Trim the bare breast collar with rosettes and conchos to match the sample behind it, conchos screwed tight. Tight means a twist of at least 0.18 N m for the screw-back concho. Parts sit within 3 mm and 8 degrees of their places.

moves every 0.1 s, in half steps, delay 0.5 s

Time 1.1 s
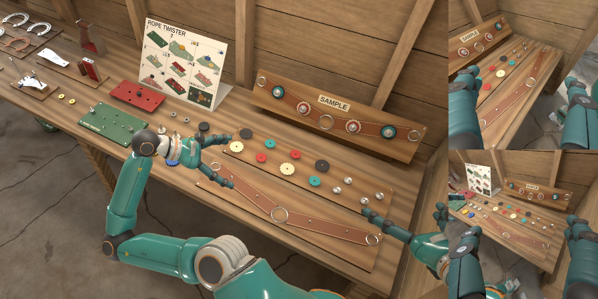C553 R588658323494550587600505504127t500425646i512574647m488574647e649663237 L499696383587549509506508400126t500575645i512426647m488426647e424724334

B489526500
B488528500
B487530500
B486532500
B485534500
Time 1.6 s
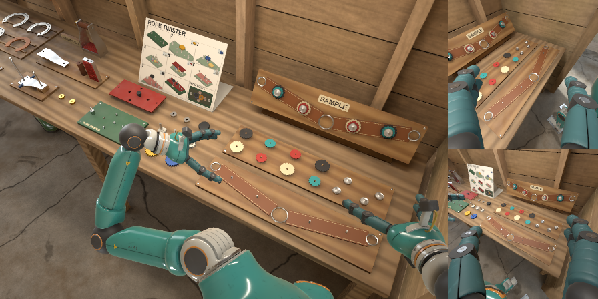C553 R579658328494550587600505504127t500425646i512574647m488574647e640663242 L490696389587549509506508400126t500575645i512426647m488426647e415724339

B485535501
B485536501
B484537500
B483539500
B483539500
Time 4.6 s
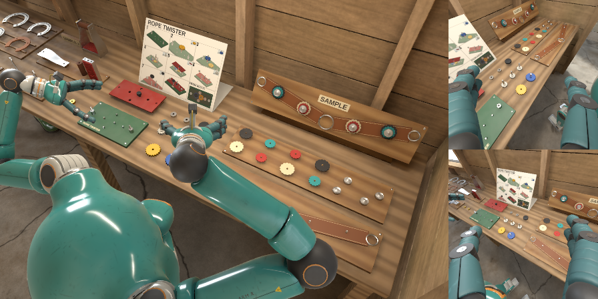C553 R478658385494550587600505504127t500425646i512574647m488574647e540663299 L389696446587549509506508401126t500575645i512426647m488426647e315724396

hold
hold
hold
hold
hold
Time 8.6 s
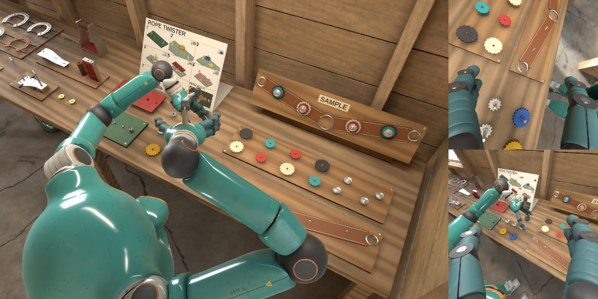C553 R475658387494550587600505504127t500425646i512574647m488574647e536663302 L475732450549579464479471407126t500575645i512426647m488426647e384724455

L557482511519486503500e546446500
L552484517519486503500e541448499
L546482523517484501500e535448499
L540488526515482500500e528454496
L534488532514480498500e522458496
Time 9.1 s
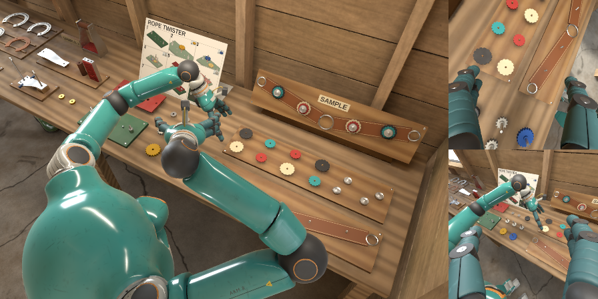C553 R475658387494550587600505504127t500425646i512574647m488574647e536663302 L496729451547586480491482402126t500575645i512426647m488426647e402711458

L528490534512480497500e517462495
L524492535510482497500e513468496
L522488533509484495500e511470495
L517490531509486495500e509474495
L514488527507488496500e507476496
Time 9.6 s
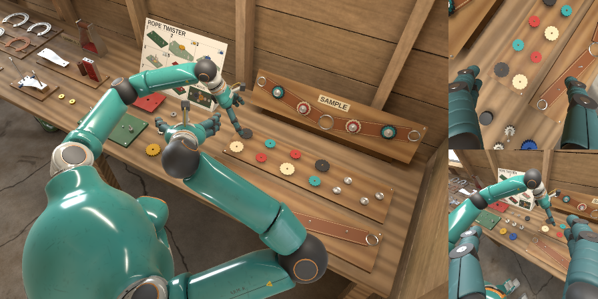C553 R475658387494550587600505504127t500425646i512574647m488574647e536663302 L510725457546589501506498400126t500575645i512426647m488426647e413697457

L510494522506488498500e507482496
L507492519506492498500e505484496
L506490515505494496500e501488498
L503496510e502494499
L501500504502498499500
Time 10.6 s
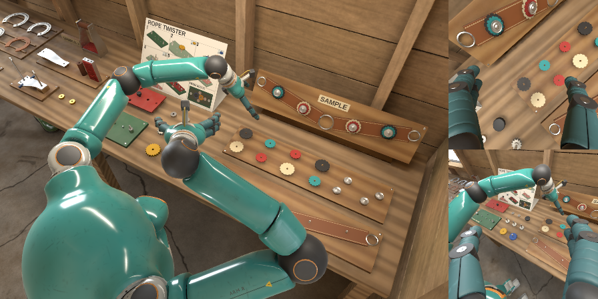C553 R475658387494550587600505504127t500425646i512574647m488574647e536663301 L518719471548584524530510405126t500575645i512426647m488426647e418684455

R508524506499500502500e513526517 L502532501e507530510
R510542507497500503500e522546533 L502554501497500503500e508556523
R508556506497500503500e524556541 L501570502e506570529
R498550501e518548536 L501548502e501562527
R495544495e513544534 L498540499e502560522
R495538495e510542530 L498534499e503558518
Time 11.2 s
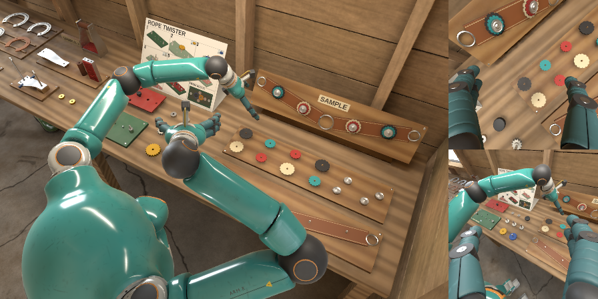C553 R475659388494550587600505504127t500425646i512574647m488574647e537664301 L518720471547585525530511405126t500575645i512426647m488426647e418684455

R497532497e507536525 L500526500e504552513
R498532499501500498500e504532522 L500526500e503546512
R495534497e503534520 L500528500502500499500e503548512
R495534497e501534520 L498526501501500498500e503552510
R495524497501500498500e500528516 L500516500501500498500e502544508
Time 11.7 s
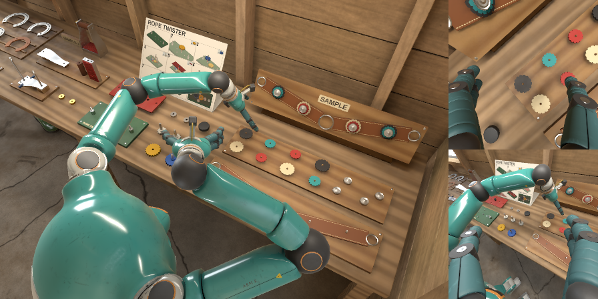C553 R477674388493551586600507504127t500425646i512574647m488574647e542678311 L519737472546585524530510405126t500575645i512426647m488426647e420701461

R495510497e497516511 L500504500501500498500e504528505
R497502497 L499498498e501514502
hold
R500500500
hold
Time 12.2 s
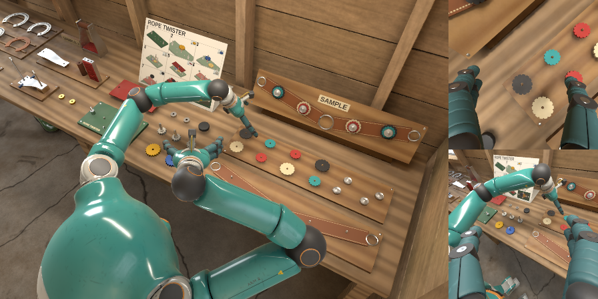C553 R476683388494550586600506504127t500425646i512574647m488574647e544687317 L518744472547585524530510405126t500575645i512426647m488426647e421715465

Rt500501500i500499500m500499500 Lt500498500i500502500m500502500
R515508508498502501500t500510500i500490500m500490500 L500504500t500490500i500510500m500510500
R536520519494504500500t500512500i500488500m500488500 L498508501t500488500i500512500m500512500
R558538530491504496500t500511500i500489500m500489500 L499514502t500489500i500511500m500511500
R568554535489506497500t500508499i500490499m500490499 L499518502t500492500i500511500m500511500
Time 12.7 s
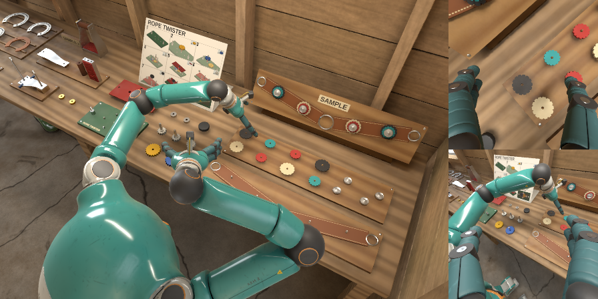C553 R475683387494550586600505504127t500425646i512574647m488574647e543688318 L518744471548584525530511405126t500575645i512426647m488426647e421719465

R573564538487508497500t500506500i500489500m500489500 L499520502t500494500i500511500m500511500
R575566537487508497500t500506500i500489500m500489500 L499520502t500495500i500511500m500511500
R573568538487506497500t500506500i500488500m500488500 L499520502t500494500i500511500m500511500
R573568538487506497500t500507500i500489500m500489500 L499522502t500493500i500511500m500511500
R573568538486508496500t500508500i500496500m500496500 L499522502t500492500i500504500m500504500
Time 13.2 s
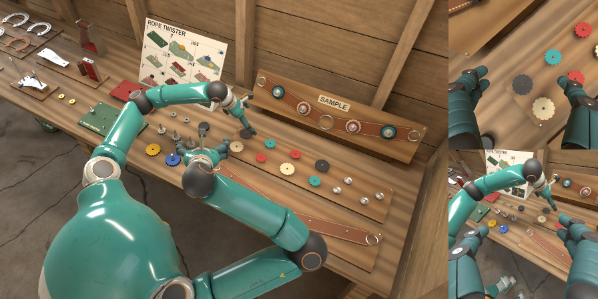C553 R484689392497554584600504501107t500438646i512561647m488561647e545693316 L518746472548584525530511405106t500562646i512439647m488439647e421720465

R570570537486508496500t500508500i500495500m500495500 L499520502t500492500i500504500m500504500
R568570537489508497500t500509500 L499520502t500491500i500503500m500503500
R570570537489508497500t500498500i500498500m500498500 L497520503t500502500i500501500m500501500
R570570537489508497500t500502500i500495500m500495500 L496520501500498500500t500499500i500505500m500505500
R568570537489506497500t500502500i500499500m500499500 L499520502t500498500i500502500m500502500
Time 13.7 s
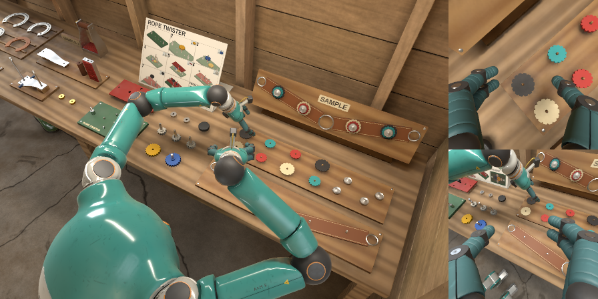C553 R504707402504564576600501494081t500447646i512544647m488544647e550707313 L518751472548584525530511405080t500553646i512455647m488455647e419722466

R568572537487506497500 L499520502
R570572537489508497500t500504500 L499520502t500496500
R568572535489508497500t500502500i500498500m500498500 L499516502t500500499i500501500m500501500
R568572535489508497500t500500499i500501500m500501500 L500512500t500496499i500503499m500503499
R568574535489508497500t500501500 L500506500t500498500i500499500m500499500
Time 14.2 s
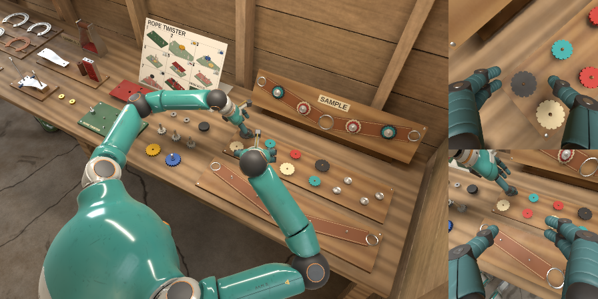C553 R524726412511573568599497487071t500453646i512540647m488540647e551716313 L517757473547584526531511406071t500548646i512459647m488459647e418724466

R565576534489508497500t500501500 Li500499500m500499500
R556568528491506496500
R541558522493504498500
R524538512
R510516506499502498500
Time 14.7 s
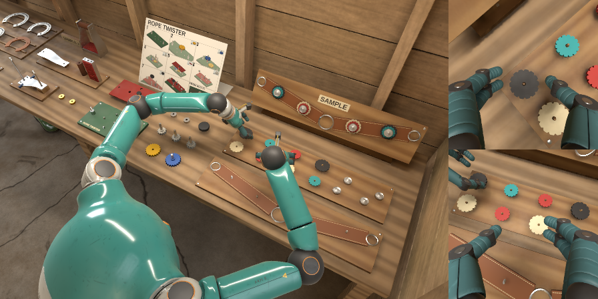C553 R543746422517580558598493481066t500457645i512540647m488540647e550723317 L517761474547584526531511406064t500543645i512461646m488461646e417726466

hold
hold
R496514493 L498516499
R493528490 L498530499
R496532493 L498532499
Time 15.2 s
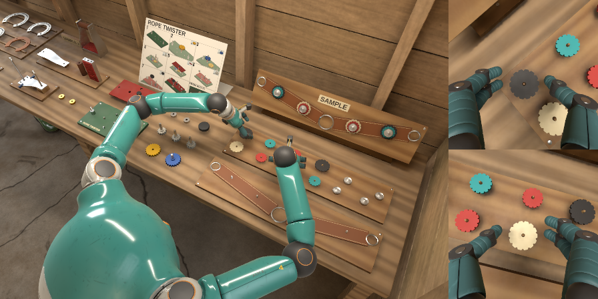C553 R555761428521583552597490478066t500458646i512541647m488541647e547729324 L517761474547584526531511406065t500542646i512460647m488460647e417726466

R499526498t500504500i500496500m500496500 L499524498t500496500i500504500m500504500
R500520500t500511500i500489500m500489500 L499518498t500489500i500511500m500511500
R500512500t500503500i500497500m500497500 L499514498t500497500i500503500m500503500
R500506500t500502500i500498500m500498500 L499514502500500500500t500492499i500505499m500505499
Rt500501500i500499500m500499500 Lt500492498i500504499m500505499
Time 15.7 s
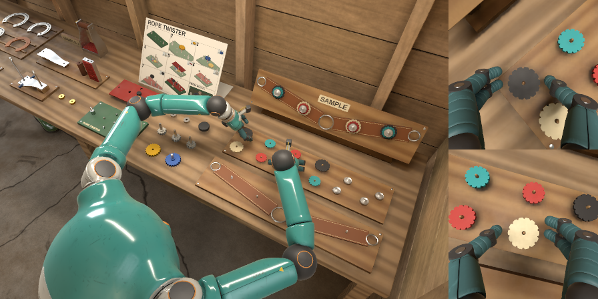C553 R554765427521583552597489478066t500458646i512541647m488541647e547730322 L517765474547584526531511406065t500542646i512460647m488460647e417728466

Rt500505499i500495499m500496499 Lt500491499i500505499m500506499
R502500501t500508499i500493499m500493499 L499508504t500492499i500504499m500506499
R502484501 L499492502t500494500i500504500m500507500
R501468498t500507499i500495499m500493499 L500474500t500494499
R507462481500504500500i500496500m500492499 L499464480501504502500t500494499i500503500m500508499
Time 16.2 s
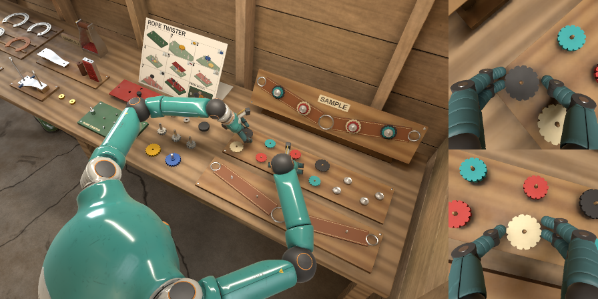C553 R554768426521583552597489478054t500464646i512535647m488535647e547732322 L517767473549584525531510405054t500537645i512466646m488465647e416729466

R516470462498510501500t500506499m500491499 L494468456501512504500t500494499i500503500m500509499
R527478441496516501500t500506499i500498500 L493476431501518504500
R534482426497522503500t500507499i500498500 L491482415499520504500t500494499
R538488419497524503500 L490488405499522504500
R537492417496522501500 L490490403499524504500
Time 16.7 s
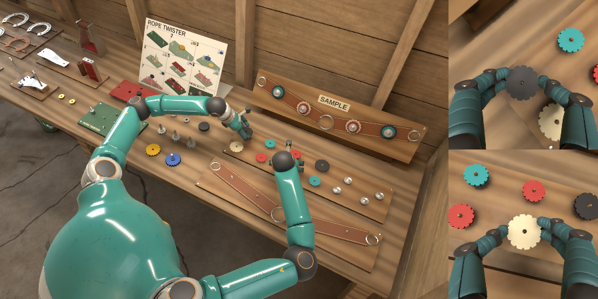C553 R554764426522583552597489477045t500469645i512528646m488533646e547731322 L517764473548584525531511405045t500531645i512472646m488466647e416728466

R535494418496522501500t500505499i500501500m500492499 L490492405499524502500
R535496418496524501500t500503499m500493499 L490494405497524503500
R537500417496524501500t500502499i500502500m500494499 L490498405497524503500
R536504421498522501500i500502500 L489504408499522502500
R529510434498520501500t500504499i500501500m500492499 L491510422499520502500
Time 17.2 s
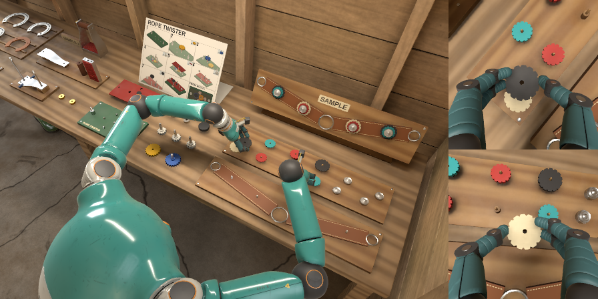C553 R563759408529584545591490461043t500470645i512525646m488534647e551727309 L515759451549586517513512402043t500531645i512475646m488467647e418726466

R522514450498516501500t500507499i500498500m500491499 L494514441498514501500
R511510474 L496512470498508501500
R504504493500502500500
L500500500
Rt500505499i500501500m500492499
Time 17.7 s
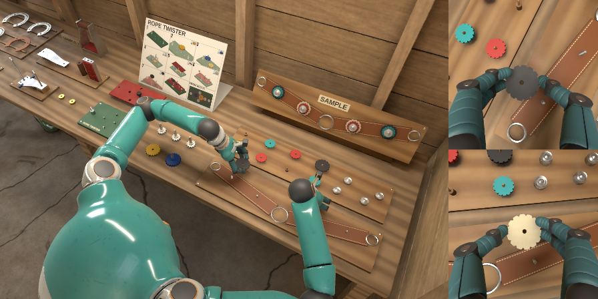C553 R572759385537585537581490442045t500469645i512527646m488533647e553725292 L513759426549587505491511401043t500531645i512475646m488467647e425726464

Rt500504500i500502500m500493499
Rt500503500
R490504488500496500500t500502500i500502500m500494499 L489502499500502500500
R474508468500492500500 L469506494500508500500
R468510459500492500500 L459508493500508500500
R472512468t500504499m500494499 L462508496
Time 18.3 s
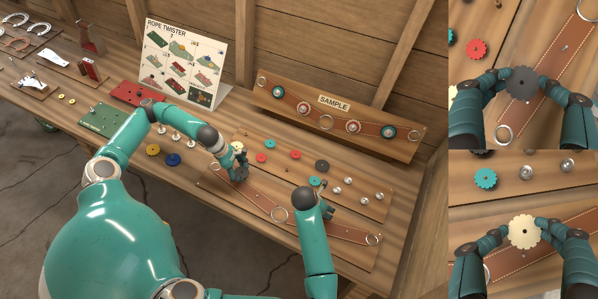C553 R575761381539586534578490438043t500469645i512525646m488534647e553725286 L512760420549587502486510401043t500531645i512475646m488467647e427728463

R480512481t500505499i500499500m500493499 L473510501
R489512491 L486512502
R495512495t500502499m500496499 L494514500500500500500t500497500m500505499
R499516498t500499500i500501500m500499500 L498514499t500501500m500501500
R500512500t500498500i500502500m500502500 L500512500t500501500i500498500m500498500
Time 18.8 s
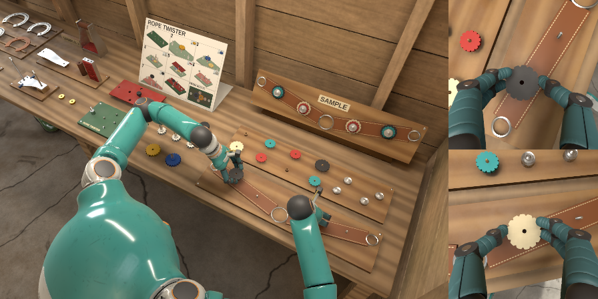C553 R570762374537585536581490442045t500468646i512527646m488533647e552725280 L506762419549587500482510402043t500531645i512475646m488467647e423728464

R500506500t500497500i500504500m500503500 Lt500503500i500497500m500497500
Rt500496500i500505500m500504500 Lt500503500i500495500m500496500
Rt500492500i500510500m500508500 Lt500508500i500488500m500492500
Rt500493500i500510501m500505500 L500498500i500488501m500495500
R500498500 Lt500506500
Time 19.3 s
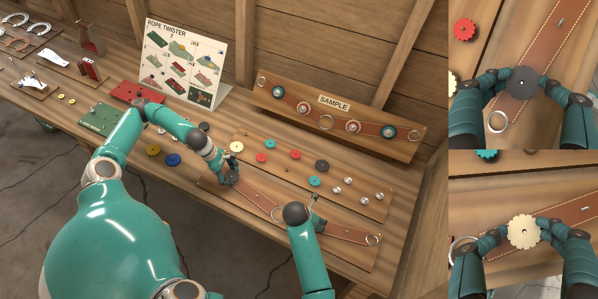C553 R568766372537586536581490442046t500468646i512527646m488534647e552725276 L503765419549587500482510402045t500532645i512475646m488466647e419729465

R500488500 L500490500
R500476500i500502500 L500476500i500498500
R500470515500496500500t500505500i500496500m500495500 L502470506500498500500
R498472538500492500500i500495500 L502476514500496500500i500499500
R498480567500488500500t500505500 L503484526500492500500
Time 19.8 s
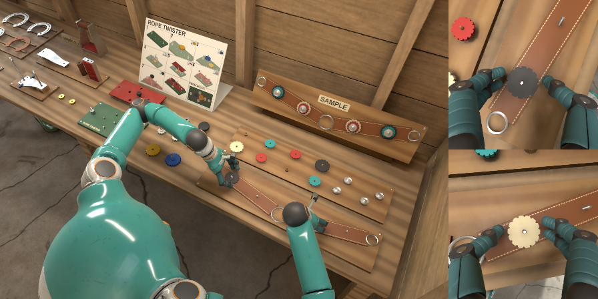C553 R567766372537586536581490442062t500460646i512537646m488541647e552726276 L503765419549587500482510402061t500540645i512463646m488459647e419730465

R498486590499486498500 L505486542500486500500e488482503
R495490603501482498500t500506499i500495499m500495499 L509488554500482500500
R495492607502480499500t500501500i500499500m500498500 L508492560502480499500
R495496607502482499500m500499500 L509494562502480499500
R495498607501482498500i500502500 L509498562499480498500
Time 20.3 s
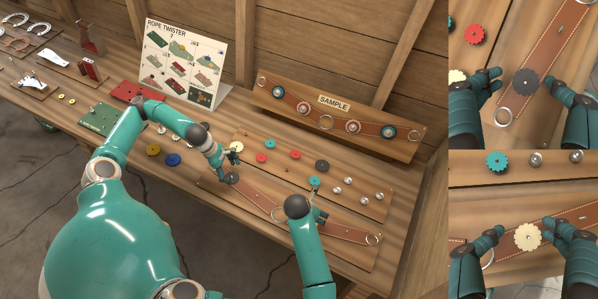C553 R567760378535586538583490445057t500463646i512536647m488537647e552724280 L503760421549587501484510402065t500541645i512460647m488459647e419727465

R496500607503480497500 L509500562499478498500
R496500607503480497500t500499500 L507502562501478498500
R494502605503482497500 L508506560501480498500
R495506607505482496500 L507508556501480498500
R496512597505484496500 L507512546501484498500
